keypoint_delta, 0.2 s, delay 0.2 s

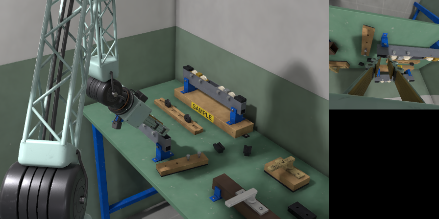R -19 842 1321, 49 72 50, -59 -15 79, 29. Base. Camera 991, 0 50 86, 100 0 0

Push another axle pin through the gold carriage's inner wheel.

R576483494440543473447536477 B500500500
